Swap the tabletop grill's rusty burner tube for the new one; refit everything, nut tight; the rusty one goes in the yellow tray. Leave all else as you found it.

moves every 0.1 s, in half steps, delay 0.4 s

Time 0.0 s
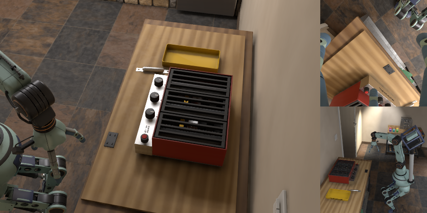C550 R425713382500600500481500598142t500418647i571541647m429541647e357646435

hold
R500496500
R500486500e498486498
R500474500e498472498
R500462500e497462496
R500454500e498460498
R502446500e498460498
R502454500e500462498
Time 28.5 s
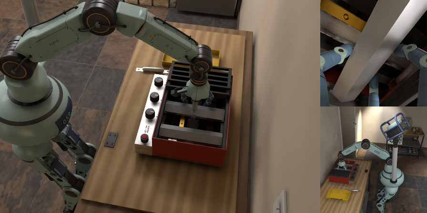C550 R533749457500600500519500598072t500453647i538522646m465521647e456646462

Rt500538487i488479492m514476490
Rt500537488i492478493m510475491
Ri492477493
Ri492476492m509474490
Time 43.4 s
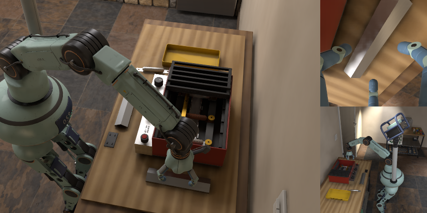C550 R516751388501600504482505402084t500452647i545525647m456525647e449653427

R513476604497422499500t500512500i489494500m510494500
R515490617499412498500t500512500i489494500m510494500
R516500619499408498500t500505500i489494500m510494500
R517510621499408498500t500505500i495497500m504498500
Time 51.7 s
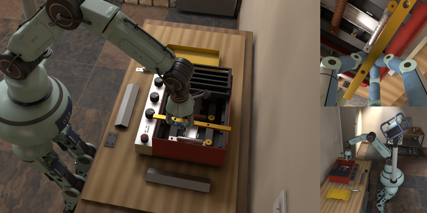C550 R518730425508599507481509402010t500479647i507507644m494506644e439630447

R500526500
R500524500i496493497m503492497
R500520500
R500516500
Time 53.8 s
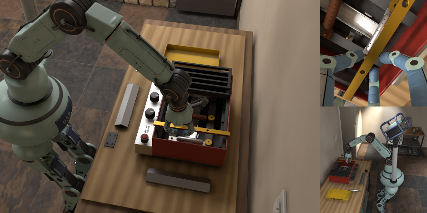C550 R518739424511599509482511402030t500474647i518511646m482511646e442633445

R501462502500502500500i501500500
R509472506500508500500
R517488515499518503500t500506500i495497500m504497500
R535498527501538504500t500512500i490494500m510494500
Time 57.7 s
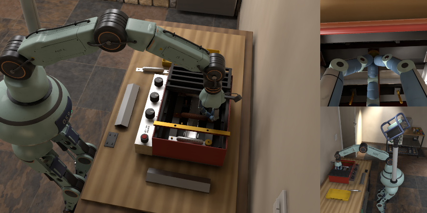C550 R549754451508600499449503414001t500491645i507505645m492503645e464661459

R501520497489388502500
R502520496489388502500
R502520496491392504500
R502520496491390504500
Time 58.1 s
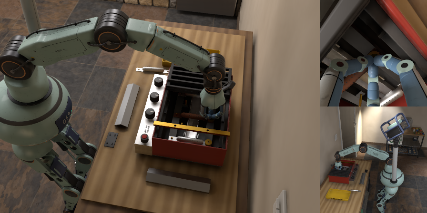C550 R549754451509600500526497403000t500492644i507504645m493503645e464660459

R503520498491390501500
R503520498491390501500
R503520498491390501500
R503520498491388501500
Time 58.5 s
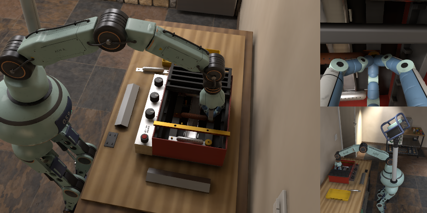C550 R549754451508600499583493445000t500492644i507504645m493504645e464661459

R503520498491390501500
R503520498489390502500
R504520499489390502500
R504520499491390501500
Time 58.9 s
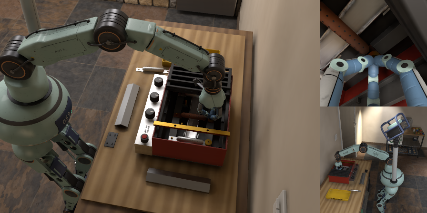C550 R549754451508600499597492522000t500492644i506505645m493504645e464660459

R504520499492392503500
R504520499492390503500
R503520501491390501500
R503520501491390501500
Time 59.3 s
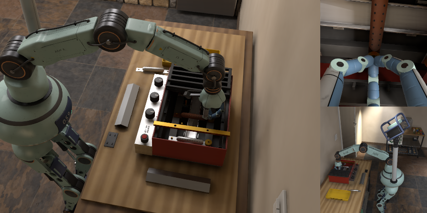C550 R549754451508600499549497587000t500492644i506505645m492504645e464660459

R504520502492392503500
R503520501492394503500
R501520502492402503500
R500520500494418502500
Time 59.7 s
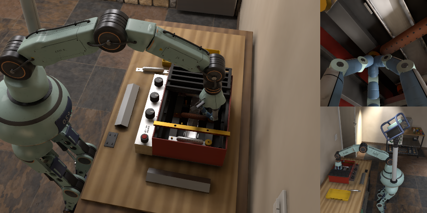C550 R549754451508600499461504592000t500491645i506504644m493503645e464660459

R500520500497450502500
hold
hold
hold
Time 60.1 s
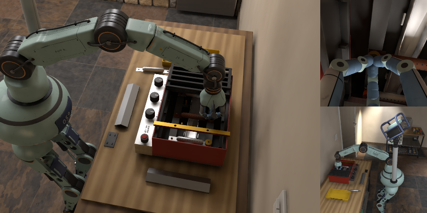C550 R549754451508600499412508548000t500491645i506504644m493502644e464660459

R500508500500498500500m501502500
R500498500499504498500t500498501i503501502m499503502
R500494500502528499500t500497501i505503502m497504502
R500492500505556497500t500496501i505503502m496504502
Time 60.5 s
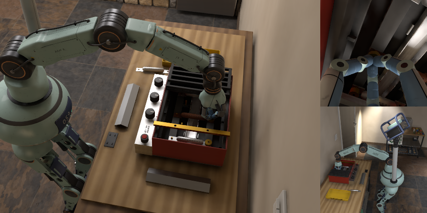C550 R549754451509600499404509528000t500491645i505504644m493502644e464660459

R500494500508582497500i504502501
R500496500511600498500t500500501i501500500m501500500
R500500500511610498500t500504499i496497498m505497498
R500500500511610498500t500503500i498499500m502499500
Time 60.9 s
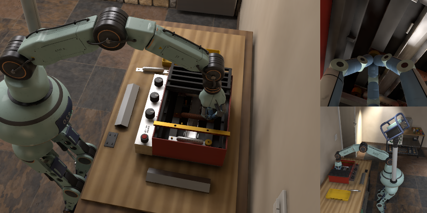C550 R549753451510600499409509541005t500489646i509505646m491505646e463658459

R498502501512610500500t500503498i496498498m503498498
R500502500512608500500t500499500i501501501m499501501
R500502500511608498500t500499501i501500501m499500501
R500500500511610498500t500499501
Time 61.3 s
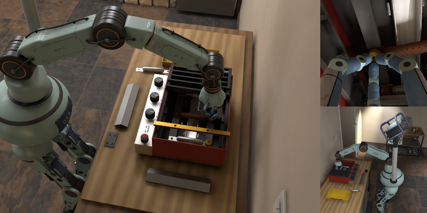C550 R549753451510599498463505593004t500489646i509505646m492505646e463658459

R500500500511610498500
R500500500511608498500
R500500500512610497500
R500500500512608497500
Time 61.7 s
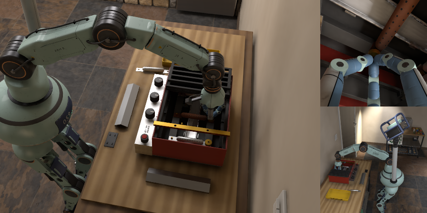C550 R549753451510599498533498594004t500490646i509505646m492505646e463658459

R500502500511608498500
R500502500512610500500
R500502500512612500500
R500500500511612498500
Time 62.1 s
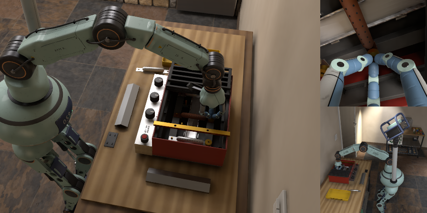C550 R549753451510599499595490529005t500489647i509505647m491505647e463658459

R498500501511608498500
R498500501511608498500
R500500500511610498500
R500500500511610498500
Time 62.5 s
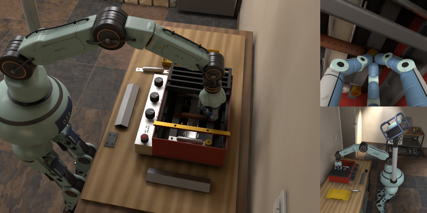C550 R549753451510600499586491449005t500489647i509505647m491505647e463658459

R500500500511608498500
R500500500511608498500
R500500500511610498500
R500502500511612498500
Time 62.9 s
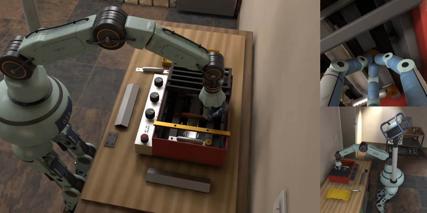C550 R549753451510600499520497402005t500489647i509505647m491505647e463658459

R500502500511612498500
R500502500511606498500
R500504500508594497500
R500508500506574498500
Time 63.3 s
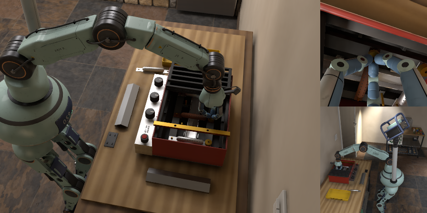C550 R549753451510600499442505419005t500489647i509505647m491505647e463658459

R500516500504542499500
R500522500
R500524500i499501500
hold
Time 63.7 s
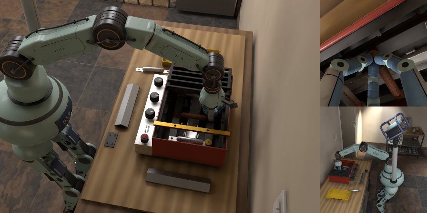C550 R549753451510599498403509480005t500489647i509505647m491505647e463658459

Ri499503501m498501502
Rm498502502
R503522501500494500500i498504502
R503522501497466502500
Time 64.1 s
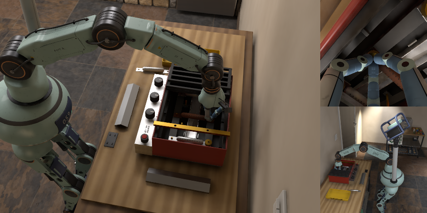C550 R549754451510599498401510492004t500490647i510503646m492504645e463659459

R503522501494434502500i498504502m498502503
R503524501492408503500
R500524500491396504500i500503502m498503503
R502524499489392502500i502503502m498504503
R502524499489390502500m497505503
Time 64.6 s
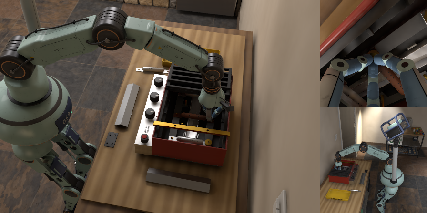C550 R549754451510599498403509476004t500490647i508504646m491504646e463659459

R502524499488390503500i504502502m497506503
R503524498488390503500
R502524499489390505500i504501502m497506504
R501524497489390505500t500499501i504500501m497506504
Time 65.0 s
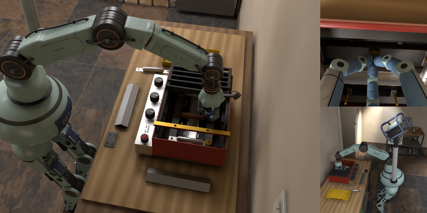C550 R549754451511599499456503410002t500490646i506506646m492503645e463658459

R501524497489390502500i504500501m496506504
R502524496489390502500t500498502i504499501m495505504
R503524498488390503500m494505504
R503524498488390503500m493504504
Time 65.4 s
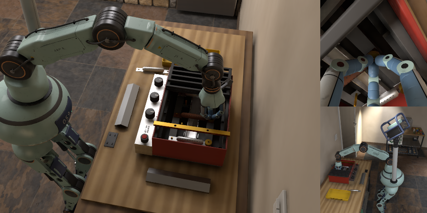C550 R549754451510599499525496403003t500491646i507507647m493505646e463659460

R503524498488390503500i503498501
R503524498488390503500i503498501m493504504
R503526498488390503500t500497502m493504503
R503526498489390502500i503498501m493504503
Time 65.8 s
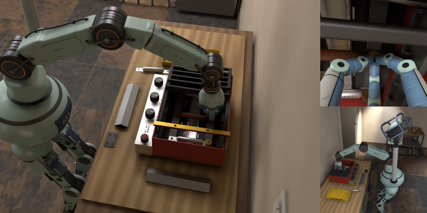C550 R549754451510599499592490462003t500491646i509507647m493506647e463658459

R503526498489388502500t500497502
R503526498488390503500i503497501m494503502
R503526498488390503500t500497502m495502501
R502526499488388503500m496501501
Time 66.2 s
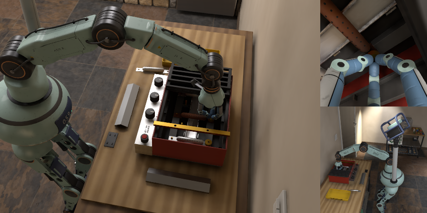C550 R549753451511599498594490531005t500490646i509506647m491506648e463658459

R502526499488390503500m501499499
R502526499488388503500m504497498
R502526499491390504500m505497498
R502526499491390504500
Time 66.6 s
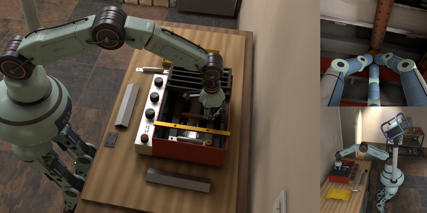C550 R549753451511599499542497591009t500489647i509505646m486508649e463658459

R502526499488390503500t500499501m503498498
R503524501488392503500m504498498
R504524499491400504500i503500503m505498498
R504524499492416503500i503501503m505498498
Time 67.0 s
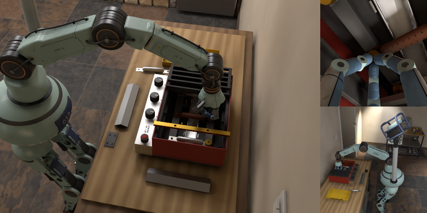C550 R549754451510599499453506588007t500489647i509504646m488507648e463658459

R503526501497452502500m506498498
R503526501498482501500i504501503m507498498
Rt500500499m507498497
Ri504502503m508498497
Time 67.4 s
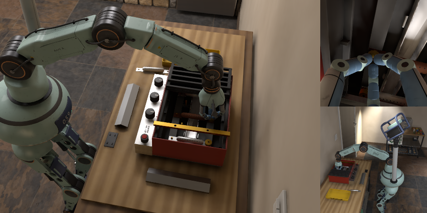C550 R549754451511599498407510536007t500489648i508504646m488506648e463658459

R503524498t500497499i507504503m506500497
R503514498499498503500t500498500i508505504
R503504498502502503500i508505504m506501497
R502498499504524502500i508505504
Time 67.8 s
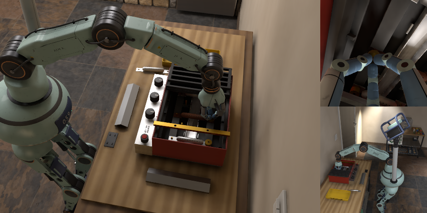C550 R549754451511599498405511529006t500489647i508504646m488505647e463658459

R501494497504552499500i508505504
R499496498506580498500m499500500
R500500500509600499500t500501500i499500500m497500502
R500502500509608499500t500504498i490495495m500498500
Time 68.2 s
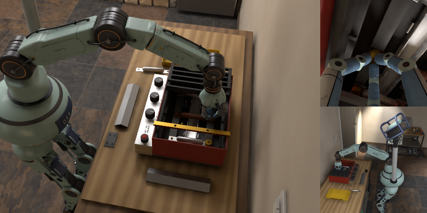C550 R549753451509600499407508536008t500487647i511506647m492507646e463659459

R500502500509610499500t500503500i493496497m499499501
R498500501511612498500t500503499i492496496m502498499
R498500501511610498500t500502499i495497498
R500500500509610499500t500500501i500500501m499500501
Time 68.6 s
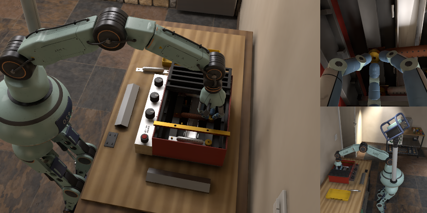C550 R549753451509600499452505587010t500488647i514508648m491506646e463659459

R500502500509610499500t500499501
R500502500511610498500i502501501
R500500500511610498500
R500500500509608499500
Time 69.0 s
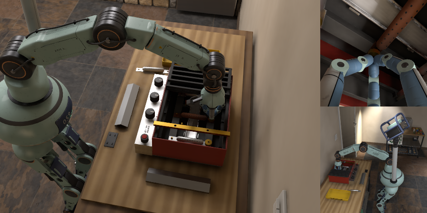C550 R549752451509600499523499597001t500491646i507504645m492505645e463658459

R500502500509610499500
R500502500511610498500
R500502500511612498500
R500500500511612498500
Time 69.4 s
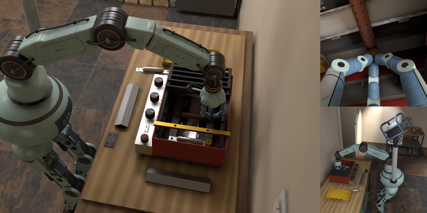C550 R549752451509600499587493548005t500490647i509505647m491505647e463659459

R500500500509608499500
R500500500509610499500
R500502500509608499500
R500502500511610498500
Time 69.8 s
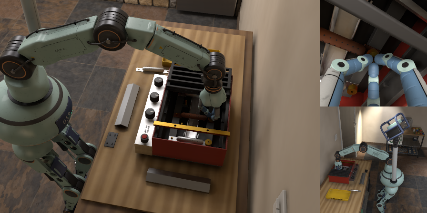C550 R549753451509600499594492468005t500490647i509505647m491505647e463659459

R500500500509612496500
R500500500508610497500
R498500501509610499500
R498502501511612498500
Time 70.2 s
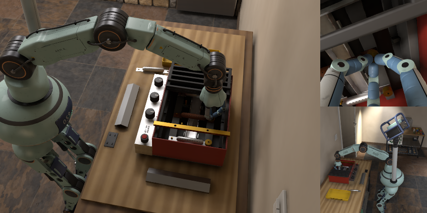C550 R549753451508600499540496409005t500490647i509505647m491505647e463659459

R500500500511612498500
R500500500509610499500
R500502500509606499500
R500504500508592497500
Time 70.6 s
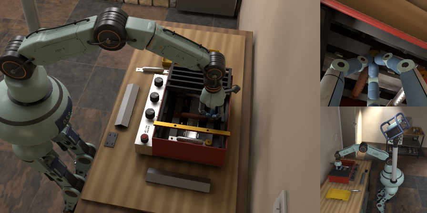C550 R549753451509600499460502409005t500490647i509505647m491505647e463659459

R500510500506574498500
R500518500503540501500
R500524500500514500500
R500524500500502500500
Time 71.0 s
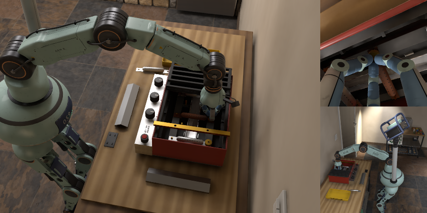C550 R549753451509600499406508466005t500490647i509505647m491505647e463659459

hold
Ri499502501
Rm499501502
R503524501501494502500i499503502
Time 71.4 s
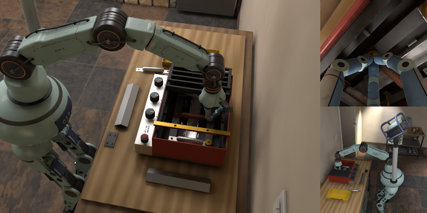C550 R549754451509600498401509492004t500490647i510503646m492504645e463659459

R503524501497466502500
R502524499494432502500m499502503
R502524499492408503500i499503502
R502524499492398503500i500503502
R503524498492392503500i501503502m499504503
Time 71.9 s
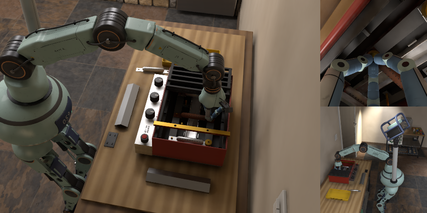C550 R549754451509600499401509487004t500490647i509504646m491504646e464660459

R503526498491390504500m499505503
R503526498489390502500i503502502m499506503
R503524498491390501500m499507503
R503524498492390503500i504501502m499508503
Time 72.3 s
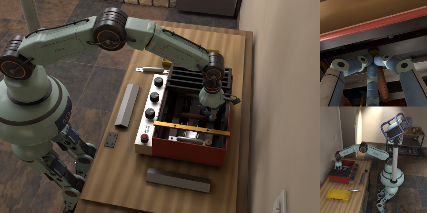C550 R549754451509600499431505428003t500490647i507506646m491502646e463660459

R503524498491388504500i505501502m498509504
R504524499489388502500i506500502m497510504
R504524499489390502500i507500502m497511504
R504524499489388502500i507499502m497512504
